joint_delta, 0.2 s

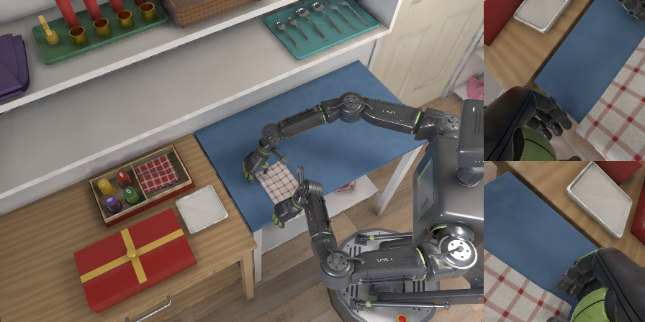R joints 87 15 -104 45 106 -53 -17, 647 -104 829, -15 -14 -98, 71 67 -20, 32, tips 15 23 124, 21 71 125, 4 70 125, -13 71 122, -27 73 109. L joints 86 20 -100 93 60 -81 100, 510 49 827, -19 -8 -98, -91 -35 21, 33, tips 15 -23 125, 21 -71 125, 4 -70 125, -12 -71 122, -27 -73 109. Torso joints 369. Base. Camera 488 698 2206, 15 -52 -84, -97 -22 -4

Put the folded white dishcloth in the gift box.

R500500500500500500500501t500500500i500500500m500500500r501501500l500500500 L500500500500500500500501t501500500i500500500m500500500r500500500l500500500 B500500500
